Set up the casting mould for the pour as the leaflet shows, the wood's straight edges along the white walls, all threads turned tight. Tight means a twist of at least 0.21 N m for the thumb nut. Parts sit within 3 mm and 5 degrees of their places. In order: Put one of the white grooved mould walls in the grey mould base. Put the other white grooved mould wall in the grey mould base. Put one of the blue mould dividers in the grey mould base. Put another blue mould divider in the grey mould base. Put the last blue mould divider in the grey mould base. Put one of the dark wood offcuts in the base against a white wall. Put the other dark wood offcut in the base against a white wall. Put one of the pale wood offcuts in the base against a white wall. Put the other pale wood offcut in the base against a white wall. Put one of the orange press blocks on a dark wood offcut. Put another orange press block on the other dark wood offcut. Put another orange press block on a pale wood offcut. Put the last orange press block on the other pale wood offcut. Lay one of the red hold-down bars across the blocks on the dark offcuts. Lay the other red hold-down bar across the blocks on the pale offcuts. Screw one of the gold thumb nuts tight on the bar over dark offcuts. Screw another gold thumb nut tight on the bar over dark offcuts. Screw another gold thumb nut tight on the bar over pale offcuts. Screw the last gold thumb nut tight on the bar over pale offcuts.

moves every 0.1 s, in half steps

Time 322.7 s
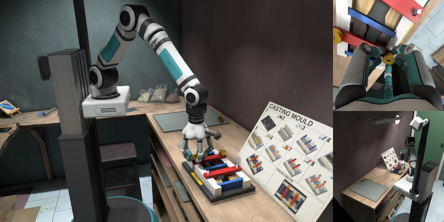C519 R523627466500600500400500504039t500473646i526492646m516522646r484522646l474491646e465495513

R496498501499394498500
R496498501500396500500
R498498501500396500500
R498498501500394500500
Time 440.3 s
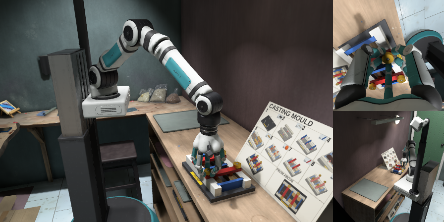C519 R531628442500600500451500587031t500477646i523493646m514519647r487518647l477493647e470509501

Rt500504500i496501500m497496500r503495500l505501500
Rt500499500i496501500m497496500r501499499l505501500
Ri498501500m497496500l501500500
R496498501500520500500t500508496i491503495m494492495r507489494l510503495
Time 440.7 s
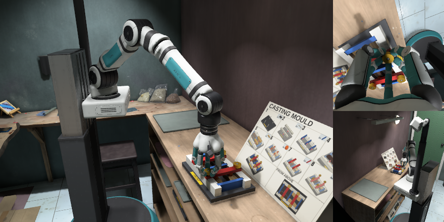C519 R531628442500600500451500587027t500476647i520493647m512516648r488517647l479493648e470509501

R498498501500560500500t500517492i480507488m488483487r514480487l521507487
R498498501500588500500t500518492i479507487m487482486r515479486l523507486
R498496501500598500500t500517491i479507486m486482485r514479484l523507485
R498496501500600500500t500519489i476507484m484480483r515476482l525508483
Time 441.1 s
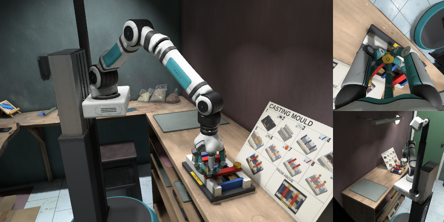C519 R531628442500600500497500600023t500479646i519494646m511514646r490516647l480494646e470509501

R496496501500600500500t500521487i474508482m483478480r517474479l528509481
R496496499500600500500t500522487i473508481m482477479r517473478l529509480
R496496499500600500500m482477480
R496496501500600500500i473508482r517472478
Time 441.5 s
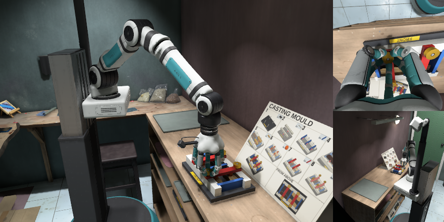C519 R531628442500600500574500567023t500480646i518495645m511515646r490516646l480494646e470509501

R496496501500600500500
R496496499500598500500
R494494500500598500500
R494494500500600500500
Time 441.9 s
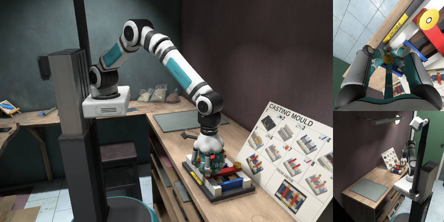C519 R531628442500600500600500498023t500480646i518495645m511515646r490516647l481494646e470509501

R494496502500600500500
R494494502500600500500
R494494502502600499500
R494494502502600499500i473507482r517472477l528509481
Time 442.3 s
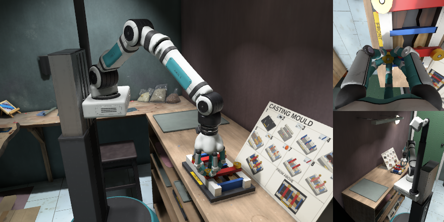C519 R531628442500600499577499437023t500480646i518495645m511515646r490516647l481494646e470509501

R494494502500600500500
R494494502500590500500
R494494502502572499500
R495494504502558499500
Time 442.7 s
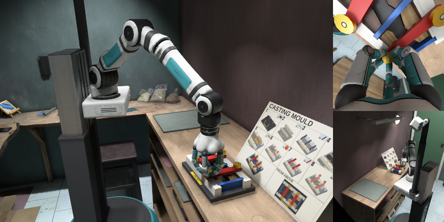C519 R531628442500600500518500402023t500480646i519495646m511514646r491516646l481494646e469509501

R495494504500552500500
R495494504500552500500m481478480r515471477
R495494504500552500500
R495494504501552502500
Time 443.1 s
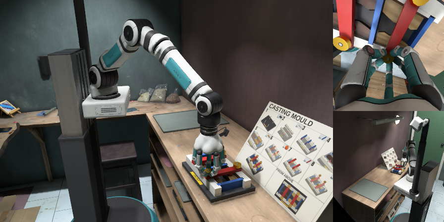C519 R531628442501600500473500404023t500480646i519494646m512514646r491516646l481495646e469509501

R495494504501552502500
R497494503500552500500i473510481m479478480r514470477l527506482
R495494504500554500500
R495494504500554500500i475514481m476481480r510468477l529501482
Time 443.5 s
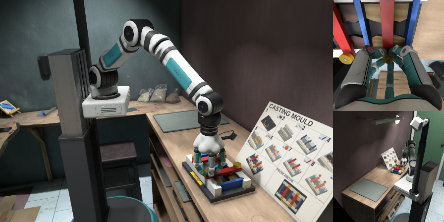C519 R531628442500600500438500422023t500480646i517490646m515511646r495518646l480499645e470509501

R497494503500552500500i476516481m475483480r508467477l529499482
R497494503500546500500
R497494503500534500500t501522486i477518481m474484480r507466477l530497482
R497494503500524500500t501522486i477519482m473485481r506466477l530496482
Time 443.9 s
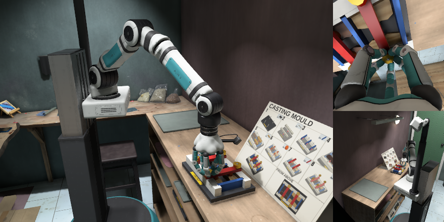C519 R531628442500600500417500444023t500480646i517490645m515511646r495518646l480499645e470509501

R497494503500520500500t501522486i478520482r506465477l530495482
R499498503500498500500t501522487m472486481l531494482
Rt501522487i478521482r505464477l531493482
Rt501522487i478521482m472486481l531493482
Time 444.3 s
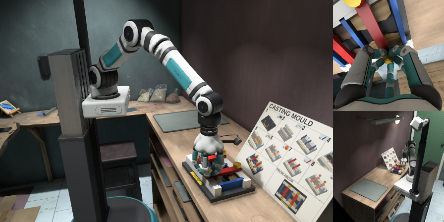C519 R531628441500600500415500447022t500480646i517491645m514512646r494518646l480497646e470509501

Rt501522486m472486481r505464476l531493481
R497498503t501523486i478520482
R497496503500502500500t501519490i480515486m478487485r506469481l527496485
R498494505500490500500t500508497i493506496m492495496r504489495l511499496
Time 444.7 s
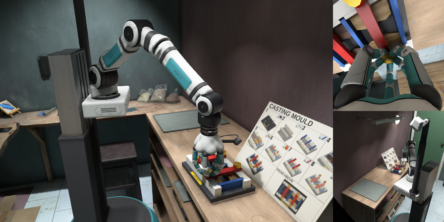C519 R531628441500600500415500447022t500479646i518494645m513512646r493517646l480495646e470509501

R498492507500480500500t500500499i500499500m501500500r501500500l500501500
R498492507500484500500t500500499m501500500r500501500
Rt500500499i500499499m500500499l499501499
Rt500499500i499499499m499500499r500500499l499500499
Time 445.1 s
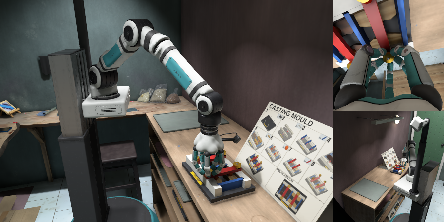C519 R531628442500600500421500438027t500478646i520493647m515514647r492520647l479496647e470509501

Rt500498500i501498499m500501499r499501499l497499500
Rt500495500i503498499m502505499r495503499l496498500
Rt500496500i505498500m501507499r492504499l497497500
Rt500498500i504500501r493502500l498497500
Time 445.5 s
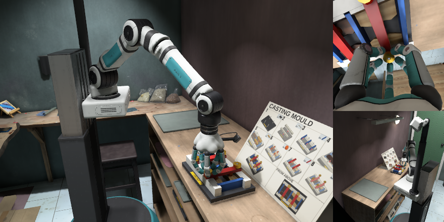C519 R531627442500600500421500438035t500473646i523491645m517518646r488522646l475495646e470509501

R498486501
R496454501m499501501r499499501
R491418499t500497500i504499500m501503501r497502500l496498500
R482390496t500493500i507498500m503506500r496505500l493497500
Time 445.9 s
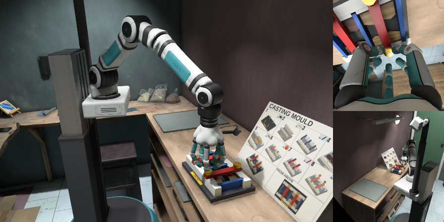C519 R531618442500600500421500438040t500472646i526491647m516522646r484523647l474492646e467504504

R465380491t500490500i509497500m506508500r494508500l491496500
R445388483500500500500t500489500i511497500m507509500r493509500l489496500
R435414479t500490500i510497500m506508500r494508500l490497500
R440460481t500494500
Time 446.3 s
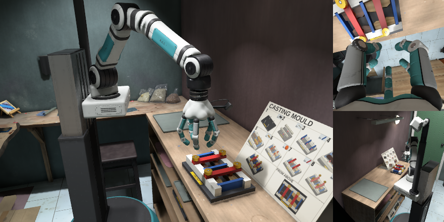C519 R520595438501600499421500438064t500460646i538488646m523532646r477532646l462488646e457493508

R457496486m502503500l497499500
R478506493
hold
hold
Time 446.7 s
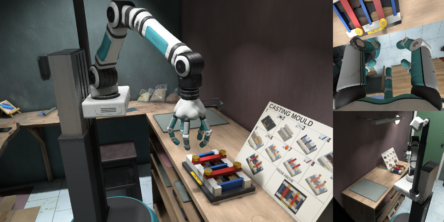C519 R514595436500600500421500438070t500457646i541487647m525534646r475535646l459487646e454492508

hold
hold
hold
hold
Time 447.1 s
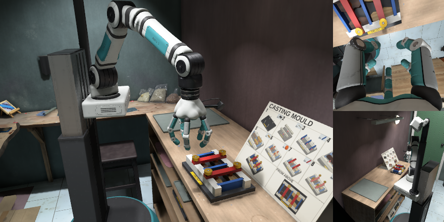C519 R514595436500600500421500438070t500457646i541487647m525534646r475535646l459487646e454492508

hold
hold
hold
hold
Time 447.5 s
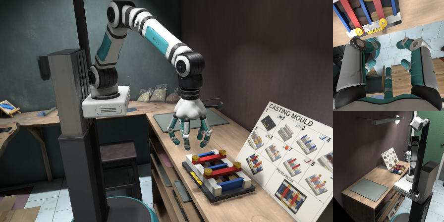C519 R515595436500600500421500438070t500457646i541487647m525534646r475535646l459487646e454492508

done
